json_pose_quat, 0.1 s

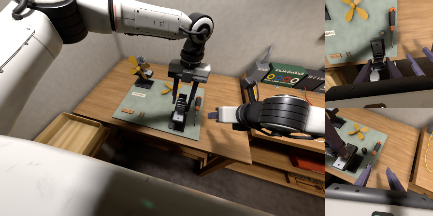R 456 -138 148, 52 13 -84, 24 -97 0, 56. L 462 21 181, -14 0 -99, 0 -100 0, 52. Base. Head 15 53. Camera 142 19 551, 58 16 -80, 26 -97 0
{"right": {"position": [0.456, -0.138, 0.148], "rotation": [0.035, -0.953, -0.117, -0.277], "gripper": 0.056}, "left": {"position": [0.462, 0.021, 0.181], "rotation": [0.002, -0.998, 0.001, 0.068], "gripper": 0.052}, "base": [0.000, 0.000, 0.000], "head": [0.263, 0.927]}

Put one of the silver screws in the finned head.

{"left": {"position": [0.464, 0.021, 0.202]}}
